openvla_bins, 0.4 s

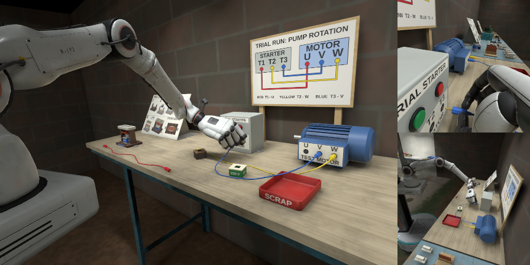R 170 58 955, 56 72 40, 63 -6 -77, 0, tips 24 52 154, 26 81 156, 9 64 89, -14 61 80, -31 59 72. Base. Camera 1111, -8 -97 -22

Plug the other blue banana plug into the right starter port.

129 128 130 128 130 128 0 128 128 129 128 128 128 128 128 128 128 128 128 128 128 128 128 128 128
